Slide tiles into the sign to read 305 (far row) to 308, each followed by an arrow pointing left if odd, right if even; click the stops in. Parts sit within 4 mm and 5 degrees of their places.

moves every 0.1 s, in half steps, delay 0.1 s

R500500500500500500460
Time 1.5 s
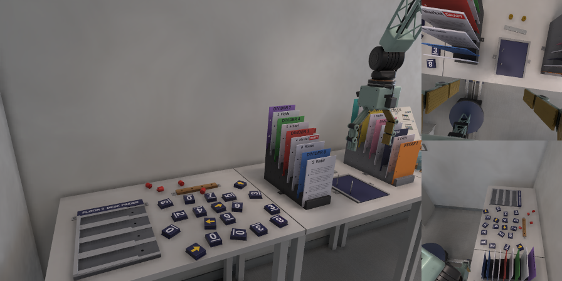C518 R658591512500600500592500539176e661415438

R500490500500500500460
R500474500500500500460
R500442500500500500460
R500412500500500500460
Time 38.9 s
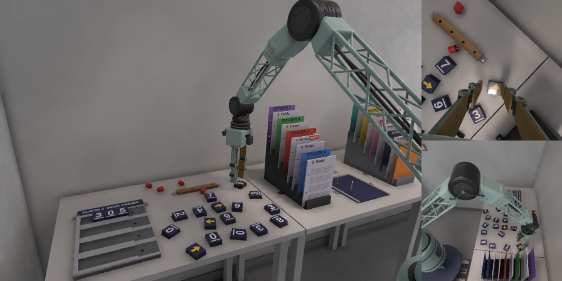C518 R535643554498600499556502583059e579479479

R507510504502502497500
hold
hold
R500500500
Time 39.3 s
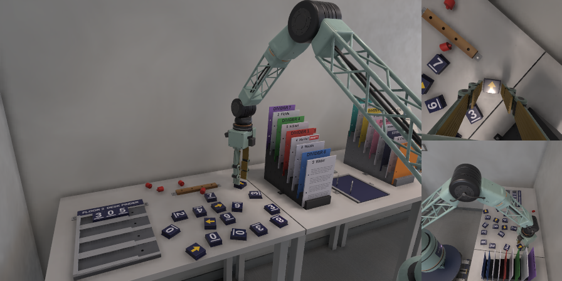C518 R536645555499600500557501582059e580480481

R500504500
R501512498
R501520498
R501522498
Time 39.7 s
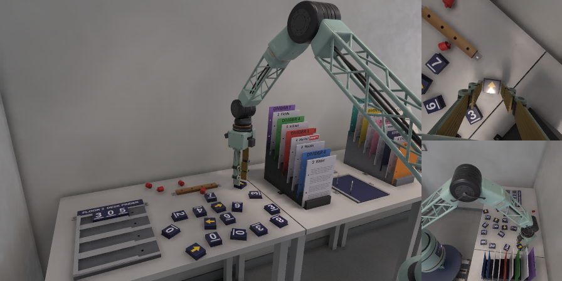C518 R537647555500600500557500582059e580480481

R500516500
hold
hold
hold
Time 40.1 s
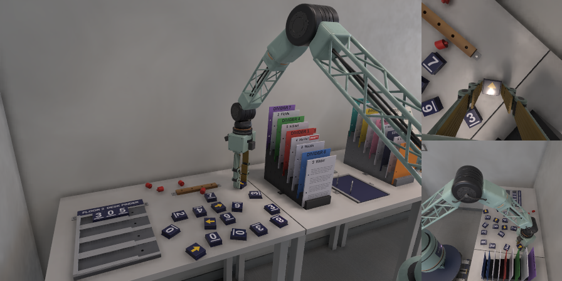C518 R537649555500600500557500582059e579482483

R500500500500502500460
R500500500500502500460
R500500500500500500460
R500500500500500500460
R500500500500500500490
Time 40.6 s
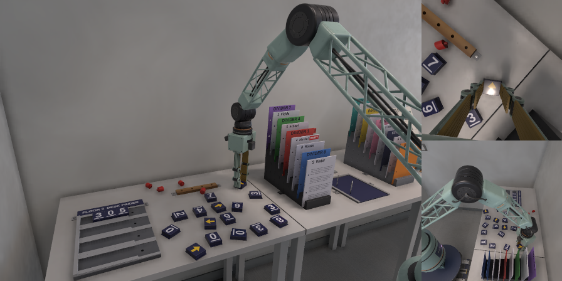C518 R537649555500600500558500582049e579482483

R500500500500500500490
R500494500500500500490
R500480500
R495464497500498500500
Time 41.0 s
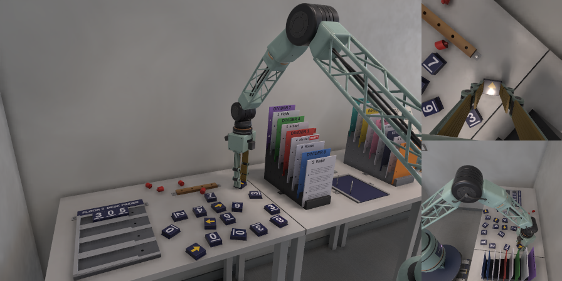C518 R537648555500600500558500582049e580481482

R487450495500496500500
R463454481500490500500
R433474461498482499500
R404492447499476497500
